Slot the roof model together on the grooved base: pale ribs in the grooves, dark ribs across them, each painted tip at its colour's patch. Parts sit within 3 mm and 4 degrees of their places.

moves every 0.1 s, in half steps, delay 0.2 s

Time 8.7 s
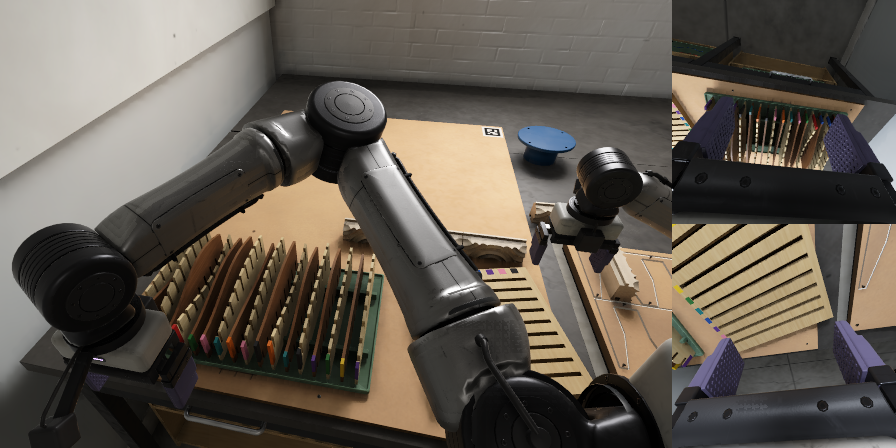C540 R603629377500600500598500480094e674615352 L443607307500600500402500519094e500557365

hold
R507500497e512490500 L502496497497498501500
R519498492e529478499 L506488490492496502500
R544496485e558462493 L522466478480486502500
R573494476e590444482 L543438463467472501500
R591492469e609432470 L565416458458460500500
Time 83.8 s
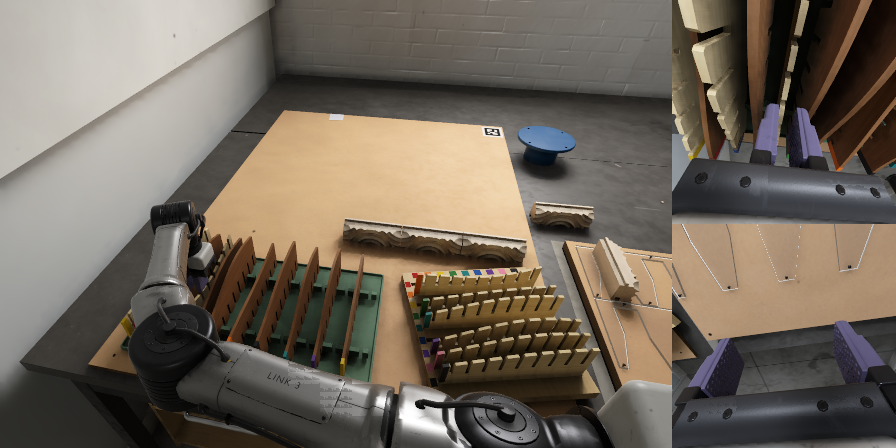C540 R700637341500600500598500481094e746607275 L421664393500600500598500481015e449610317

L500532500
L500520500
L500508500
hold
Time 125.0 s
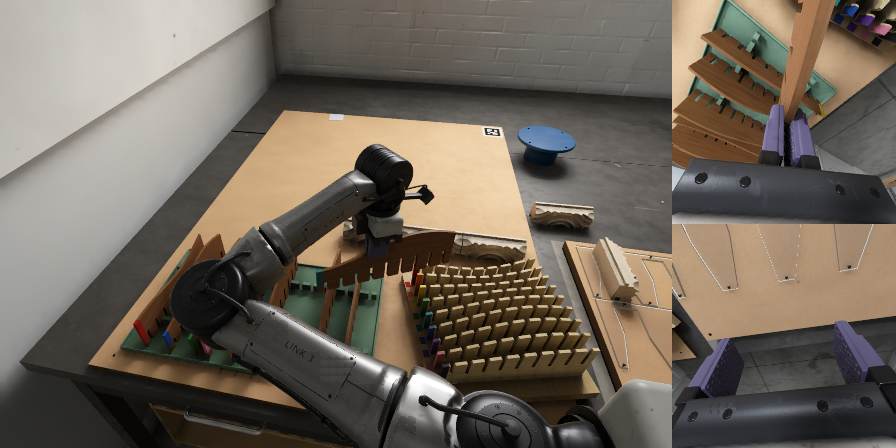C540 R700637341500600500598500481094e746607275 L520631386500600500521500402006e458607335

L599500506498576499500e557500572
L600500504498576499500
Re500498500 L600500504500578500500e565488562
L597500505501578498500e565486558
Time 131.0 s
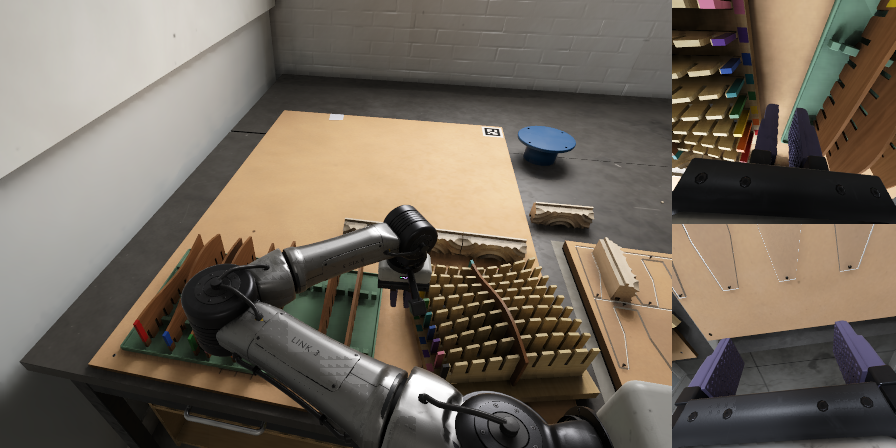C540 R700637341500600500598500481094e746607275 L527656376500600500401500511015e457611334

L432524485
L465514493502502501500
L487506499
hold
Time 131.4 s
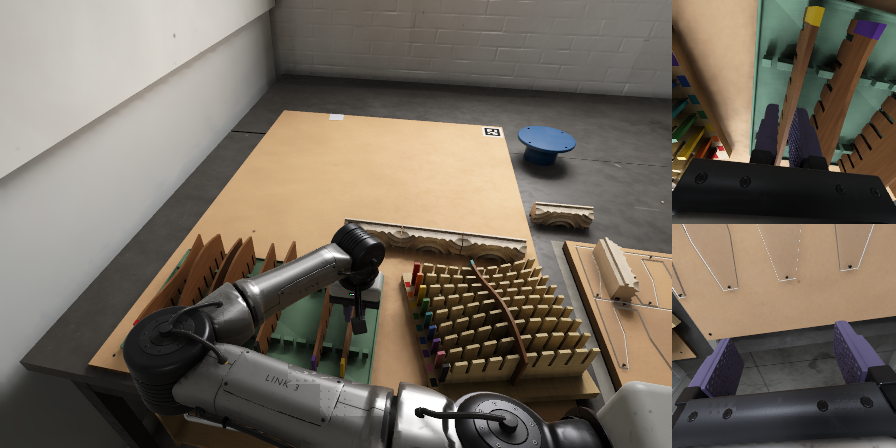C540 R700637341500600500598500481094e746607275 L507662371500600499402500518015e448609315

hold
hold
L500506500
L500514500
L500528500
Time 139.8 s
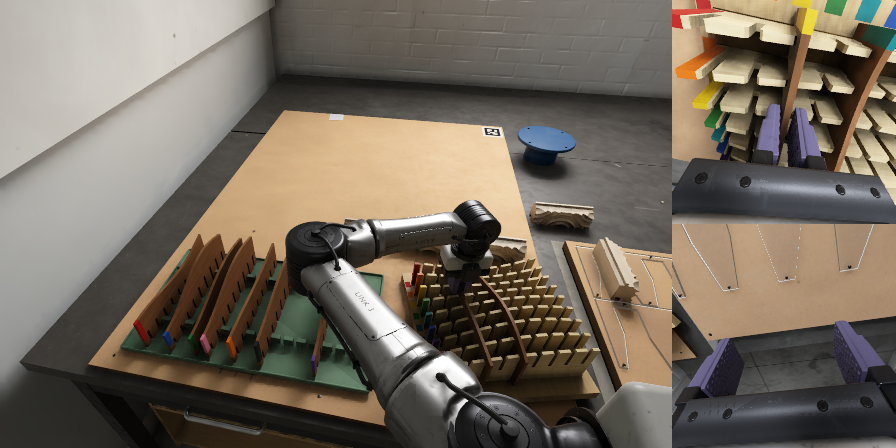C540 R700637341500600500598500481094e746608275 L566667395500600500600500506012e490616366

L500484500
L500466500
L491442499
L473432498500502500500
L438450495500504500500
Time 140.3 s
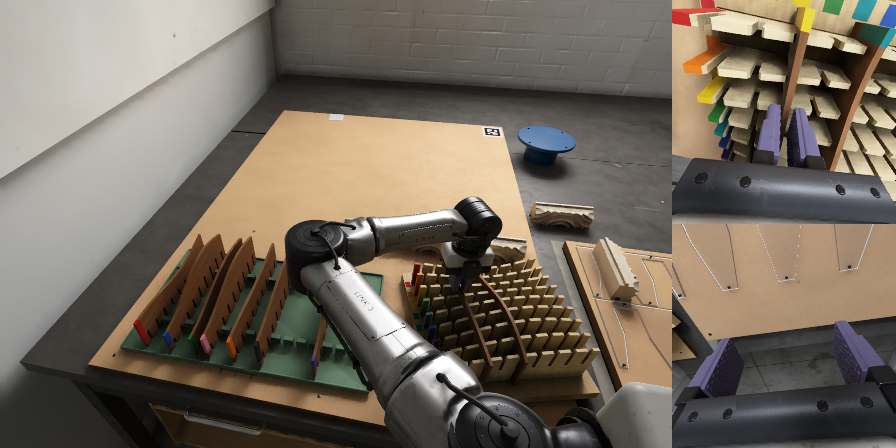C540 R700637341500600500598500481094e746608275 L566664395500600500600500506012e490614366

L402480492499506502503
L376496489499508502500
L366500487500510500500e408494412
L363502488500510500500e412492405
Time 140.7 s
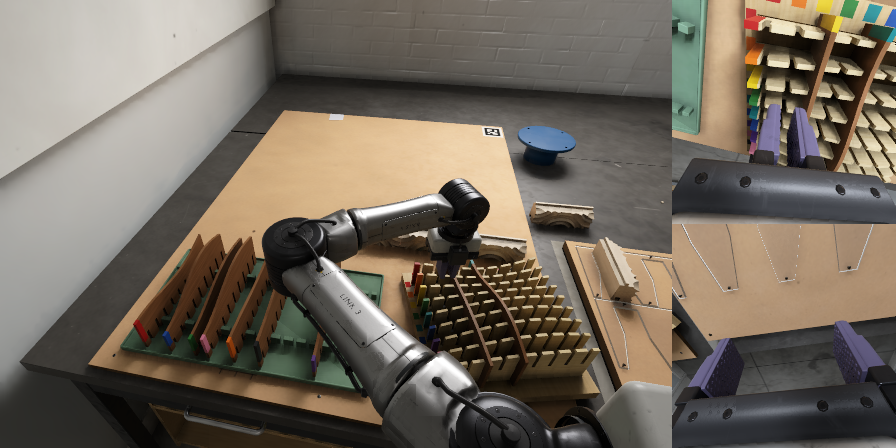C540 R700637341500600500598500481094e746608275 L554654395500600500600500503012e480610360

L363502488500508500500e426490406
L363502488500508500500
L361498486500510500500
L361500486499510502500
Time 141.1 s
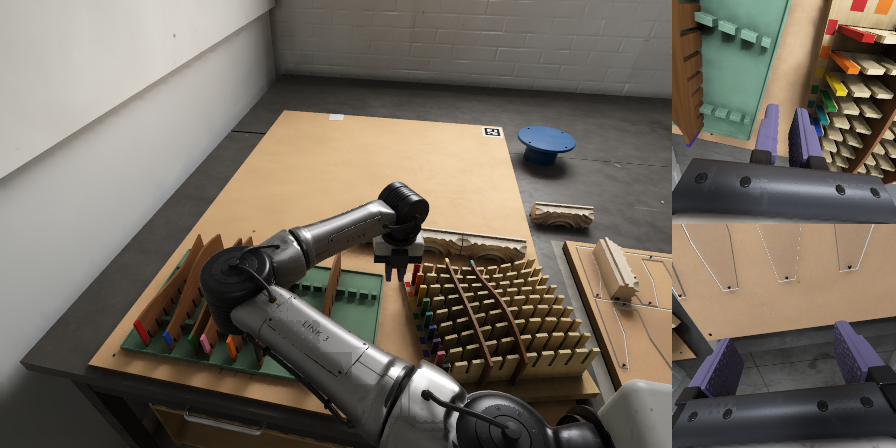C540 R700637341500600500598500481094e746608275 L525654392500600500600500496015e462609341

L363500488499510502500
L365502489500510500500
L365506489502508501500
L372514488502508501500
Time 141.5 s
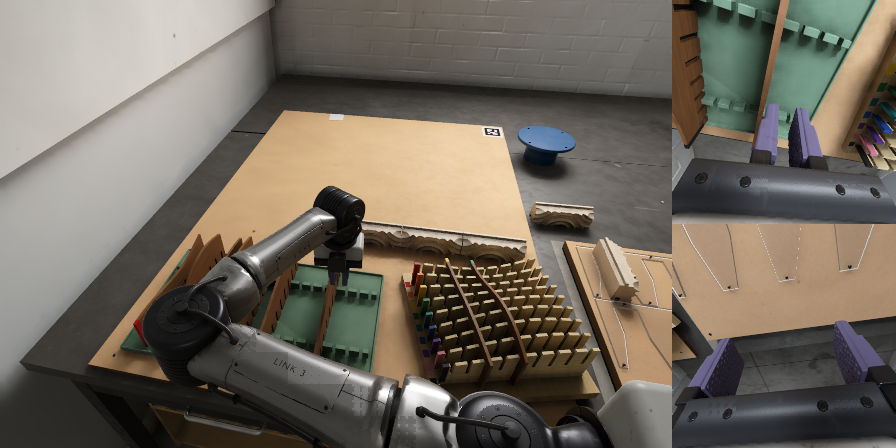C540 R700637341500600500598500481094e746608275 L496654390500600499599500489015e451608322

L387518490500508500500
L424516494500506500500
L460510497
L487504499
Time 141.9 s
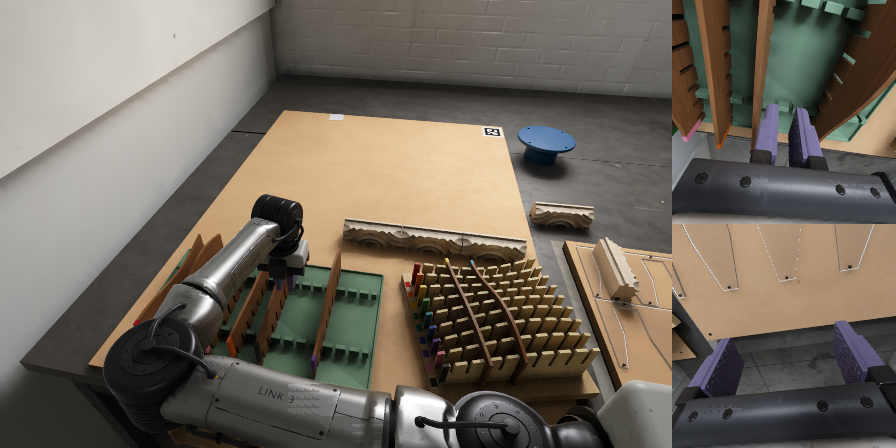C540 R700637341500600500598500481094e746608275 L469657387501600500599499483015e447607309

L496502500
hold
hold
hold
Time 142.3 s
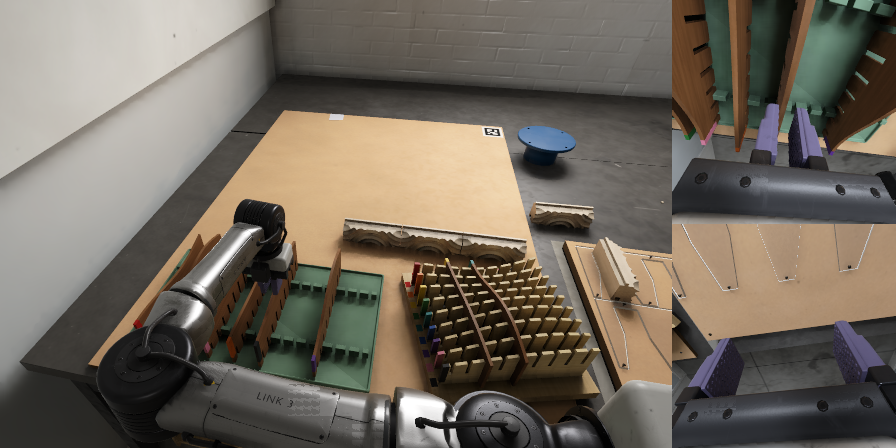C540 R700637341500600500598500480094e746608275 L464658387501600500598500482015e446607307

hold
L502500501
L502498501
hold
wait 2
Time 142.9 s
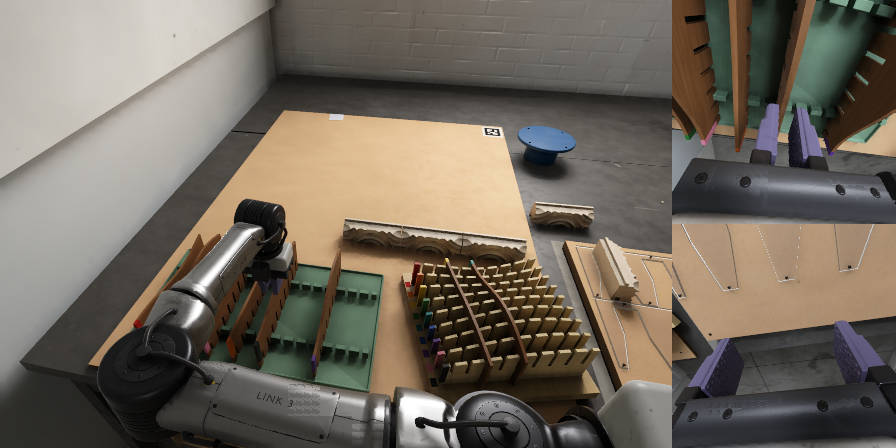C540 R700637341500600500598500481094e746608275 L464658387500600500598500482015e446607307

L501508498
L500516500
L500530500
L502538501
L500534500
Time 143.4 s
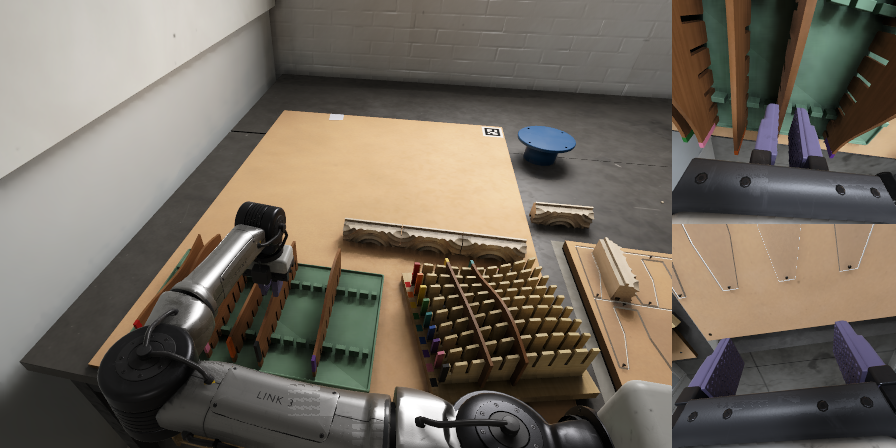C540 R700637341500600500598500481094e746608275 L464660387500600500598500482015e446607307

L500522500
L500510500
hold
hold
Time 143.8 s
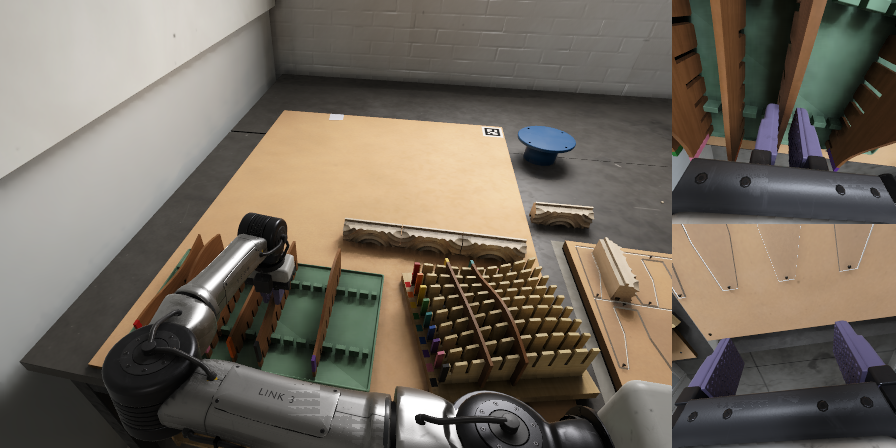C540 R700637341500600500598500481094e746608275 L464666387500600500598500482015e447607308

L500500500500500500485
hold
hold
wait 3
L500498500
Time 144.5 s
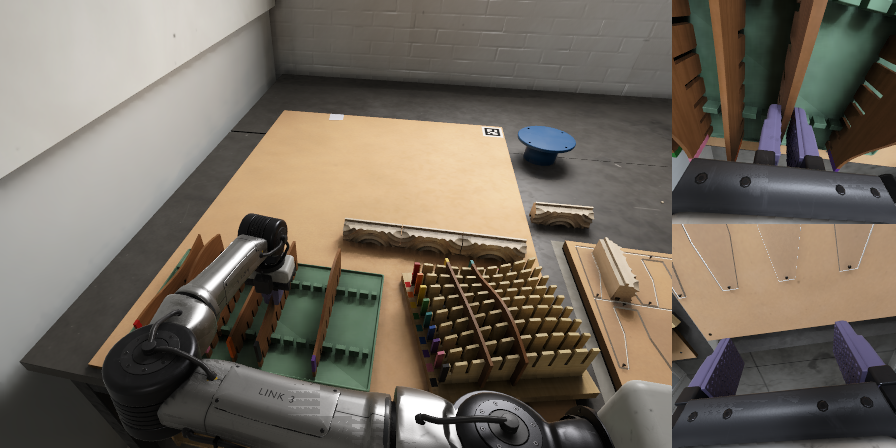C540 R700637341500600500598500481094e746608275 L464666387500600500598500482006e447607308

L500488500
L500470500
L500442500500500500500
L500424500
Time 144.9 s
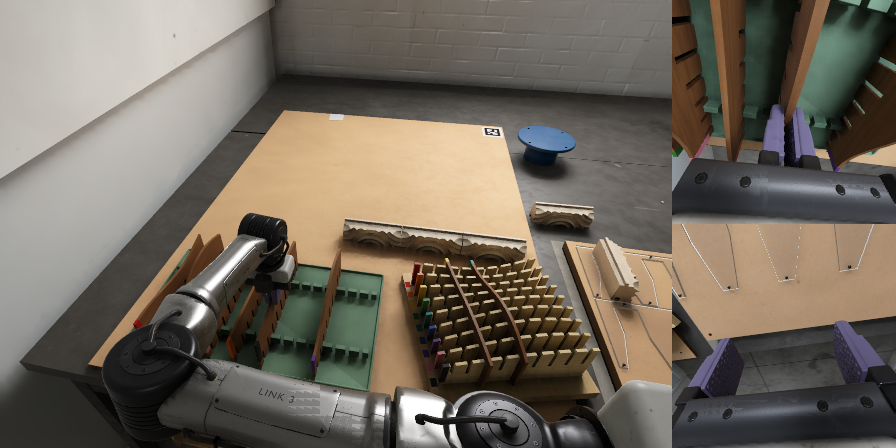C540 R700637341500600500598500481094e746608275 L464666387500600500598500482006e447607308

L500434500
L500458500
L500480500
hold
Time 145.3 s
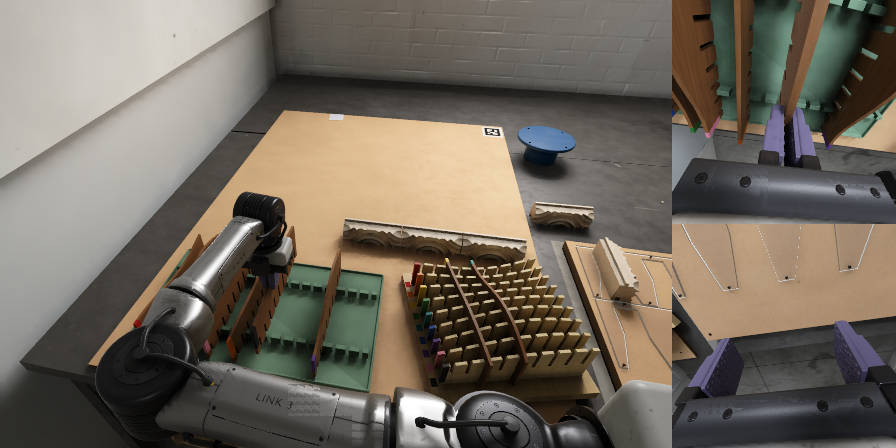C540 R700637341500600500598500481094e746608275 L464652387500600500598500482006e446606307

hold
hold
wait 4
L509484501500506500500
L525464501500514500500
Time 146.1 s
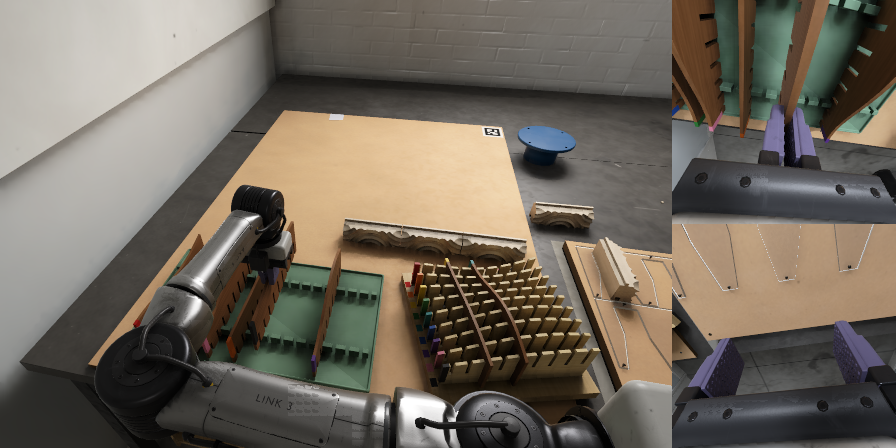C540 R700637341500600500598500481094e746608275 L464650387500600500598500482006e446606307

L556428503500532500500
L588404504500550500500
L615412506500562500500
Re502500501 L627442506500568500500e522490565
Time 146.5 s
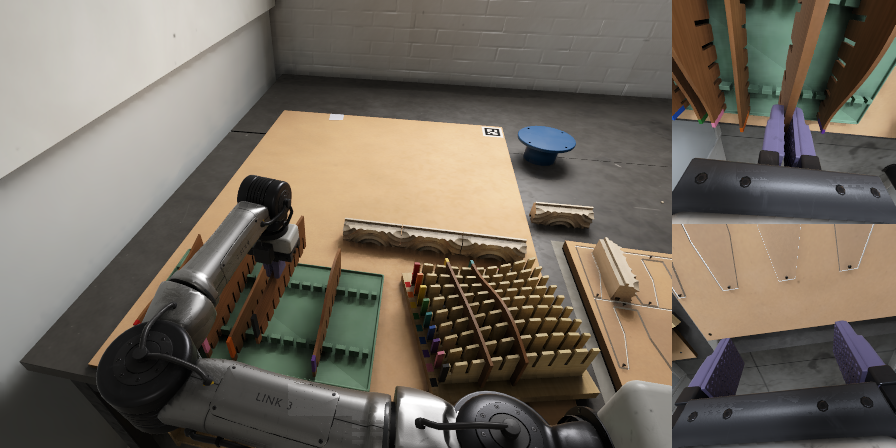C540 R700637341500600500598500481094e746608275 L469642387500600500596500470006e447606309

L631472504500572500500e527490568
L632490502500572500500e530490570
L633500503498572499500
L632500505498572499500
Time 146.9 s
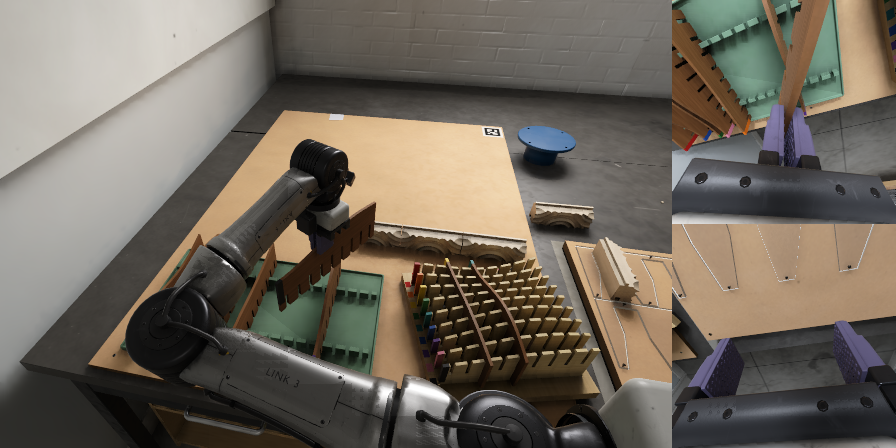C540 R700637341500600500598500480094e746608275 L495629388499600500571501430006e451604322

L632500505499572497500
L631500504501572498500
L631500504500572500500e570492589
L630500506500572500500e578490587
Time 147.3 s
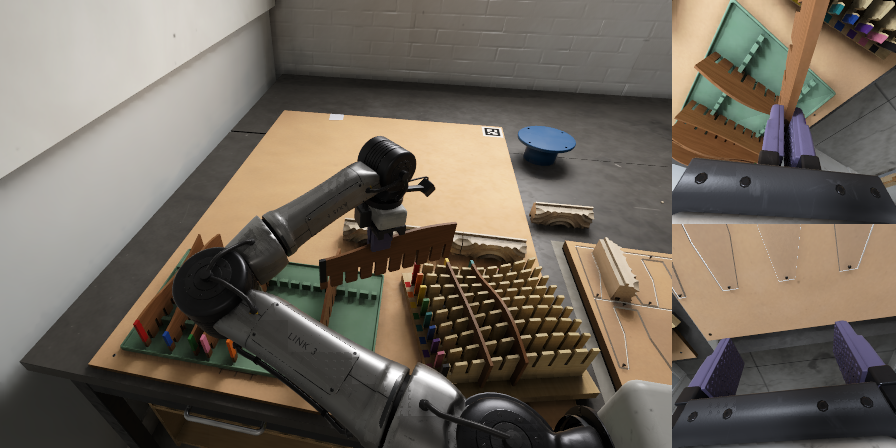C540 R700637341500600500598500480094e746608276 L522629388500600500526500403006e460603339

L630500506501570498500e586488582
L630500506499570497500
L629498503498572499500
L629500503500572500500
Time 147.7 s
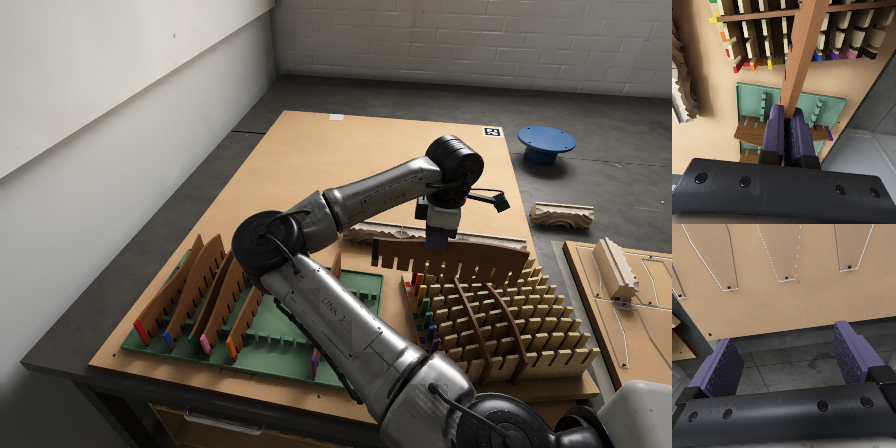C540 R700637341500600500598500481094e746608276 L550629389500600500474500404006e477601357

L631500504501570498500
L631500504501570498500e615490550
L628500505500570500500e615470539
L626498504500570500500e615468530
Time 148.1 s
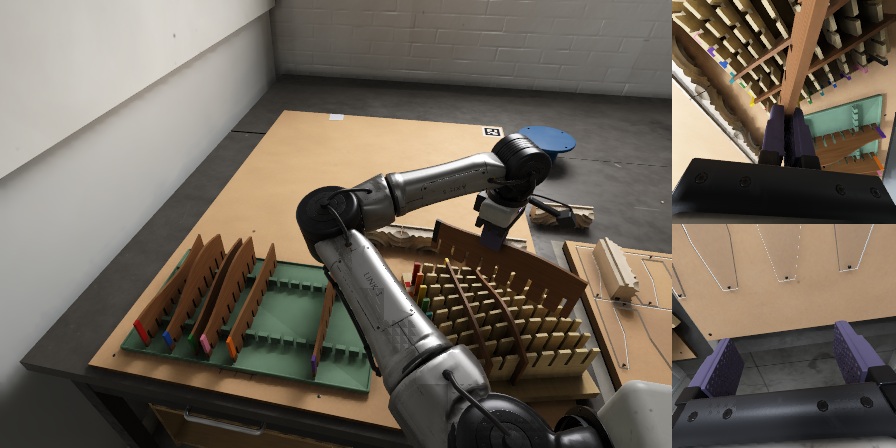C540 R700637341500600500598500480094e746608276 L577629390500600500428500430006e500601372

L619498504501566498500
L606500503501558498500
L572500504500540500500
L538500502500522500500
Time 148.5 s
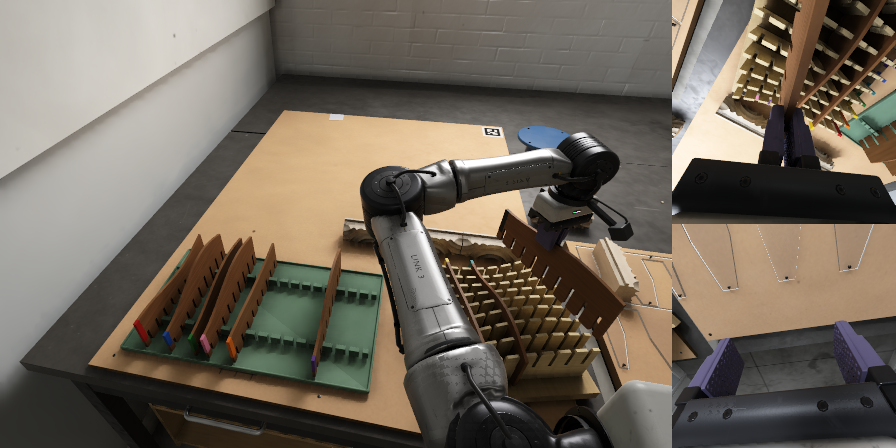C540 R700637341500600500598500480094e746608276 L604629390500600500403500474006e524596379

hold
hold
L499498502
hold
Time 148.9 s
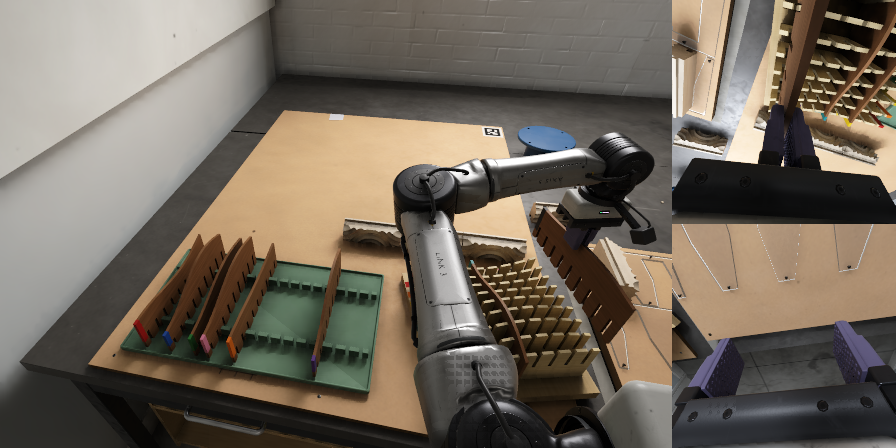C540 R700637341500600500598500481094e746608276 L615629390500600500400500494006e535596379

L500502500
L498524499
L498548499498500499500
L500568500
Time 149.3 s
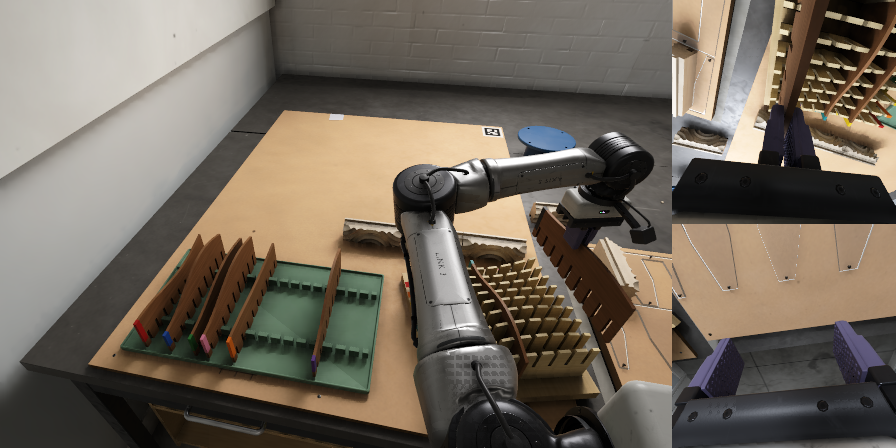C540 R700637341500600500598500481094e746608276 L615629390500600500400500494006e535596379

L500572500
L500566500
L500552500
L500538500
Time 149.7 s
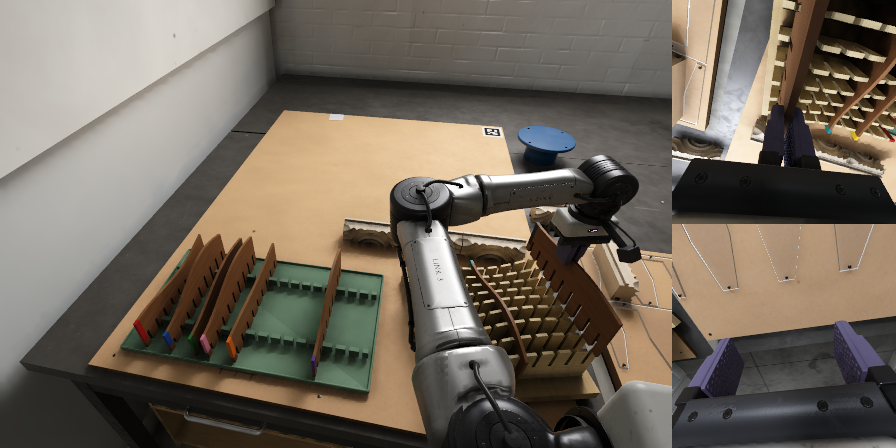C540 R700637341500600500598500481094e746608276 L615642390500600499400500494006e534604380

L500532500
L500534500
L500540500
L500544500
